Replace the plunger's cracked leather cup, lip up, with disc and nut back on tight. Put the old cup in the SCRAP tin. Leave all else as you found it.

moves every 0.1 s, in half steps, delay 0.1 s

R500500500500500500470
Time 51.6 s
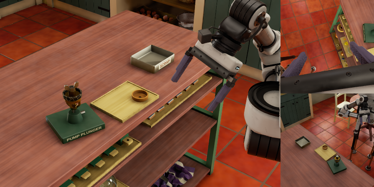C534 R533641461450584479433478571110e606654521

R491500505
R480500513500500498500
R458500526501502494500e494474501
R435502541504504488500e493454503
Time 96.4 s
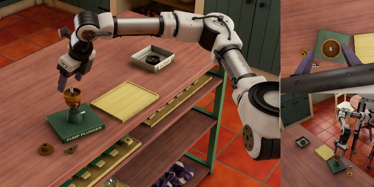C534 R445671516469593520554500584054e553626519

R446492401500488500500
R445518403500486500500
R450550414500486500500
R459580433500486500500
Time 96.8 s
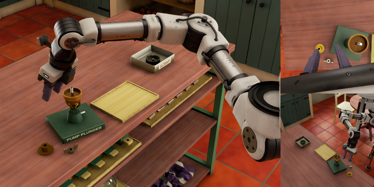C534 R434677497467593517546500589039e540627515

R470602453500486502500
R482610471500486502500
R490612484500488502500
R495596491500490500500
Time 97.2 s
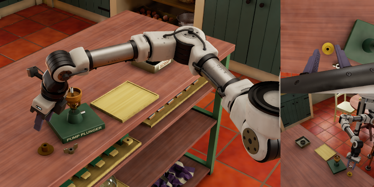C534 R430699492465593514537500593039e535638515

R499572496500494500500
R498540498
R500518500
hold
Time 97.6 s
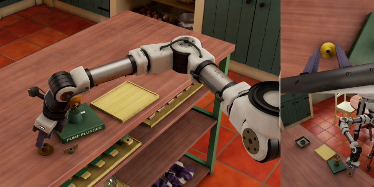C534 R430707491465593513535500594039e535643515

hold
hold
R500506500
R500514498
R500520498
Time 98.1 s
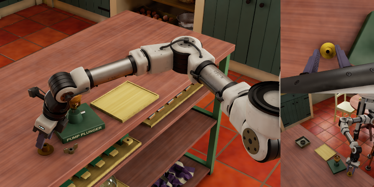C534 R430707491465593513536500593039e535644515

R500520498
hold
R500506500
hold
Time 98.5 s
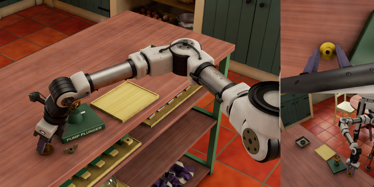C534 R430710491465593513535500594039e535645515

R500500500500500500461
hold
hold
hold
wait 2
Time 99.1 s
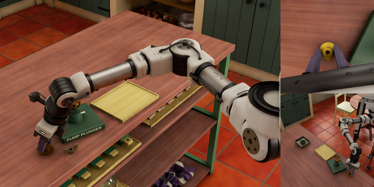C534 R430710491465593513535500594022e535645515

hold
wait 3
R500484500
R502464500
R502432502500504500500
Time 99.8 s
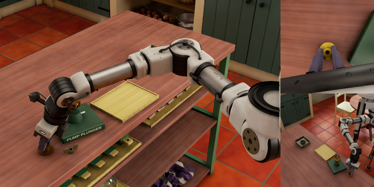C534 R430709491465593513535500594021e535643515

R503410505500508500500
R505392507500510500500
R508388511500510500500
R513388522500510500500
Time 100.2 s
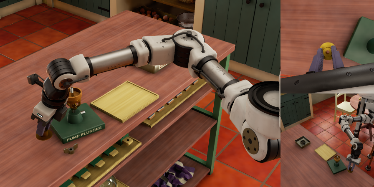C534 R431687492466593515541500591021e536633514

R518394531500512500500
R525406548500514500500
R535422564500514500500
R545452583500512500500
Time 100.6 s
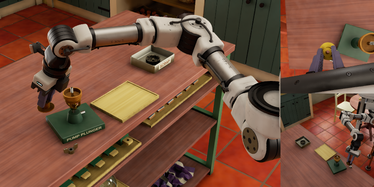C534 R437668502467593518549500587021e542624514

R549482594500510500500
R549510596500510500500
R544524585500508500500
R530532555502506500500
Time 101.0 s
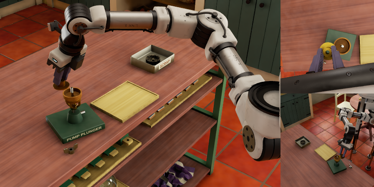C534 R446667518468593520555501584021e554625519

R516532527
R505522507
hold
hold
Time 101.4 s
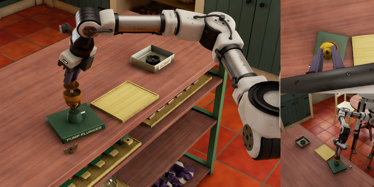C534 R449672523469593521556500583021e556627520

hold
R500500500
R500502500
R500506498
R500512498
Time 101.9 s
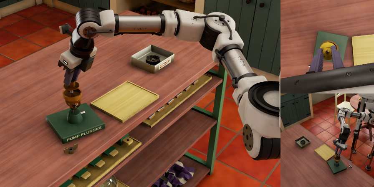C534 R449673523469593521556500583021e556627520

R500518500
R500524502
R500528500
R500530500
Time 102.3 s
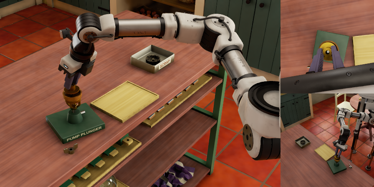C534 R449677523469593521556500583021e557629521

R500524500
R502516500
hold
R500502500
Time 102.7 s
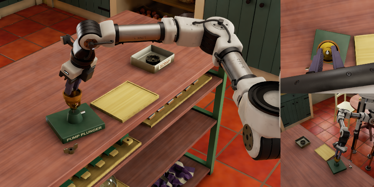C534 R449681523469592521556500583021e557631521

hold
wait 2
R500502500500502500518
hold
hold
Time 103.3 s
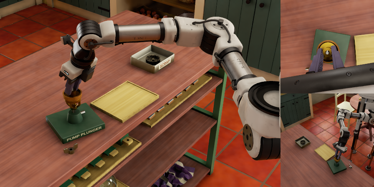C534 R449681523469593522557500582021e557631521

hold
hold
hold
R500492500
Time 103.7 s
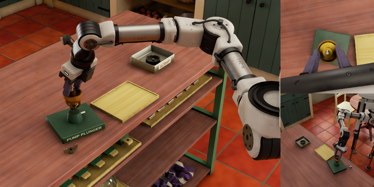C534 R449681523469593522557500582039e557631521

R500478500
R501464496500496498500
R501458490501492496500
R501460468501480490500
